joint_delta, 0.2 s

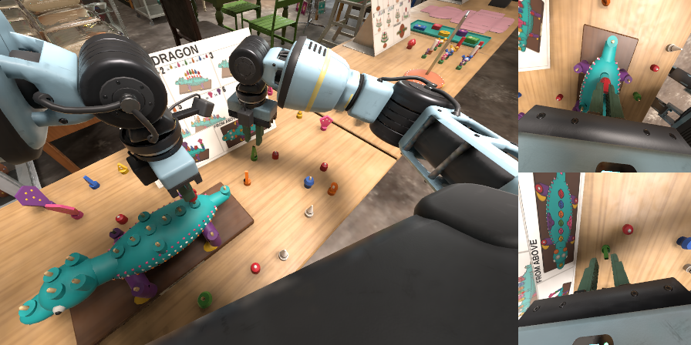R joints 107 29 -72 82 77 -99 99, 588 -177 80, 0 0 -100, -76 -65 1, 24. L joints 145 16 -108 107 -69 73 11, 431 18 157, 0 -1 -100, -96 -28 1, 7. Torso joints 359. Base. Camera 199 -29 472, 56 -24 -80, -39 -92 0

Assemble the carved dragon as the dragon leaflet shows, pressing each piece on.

R500501500501500501499500 L500500500500500500500493 B500500500
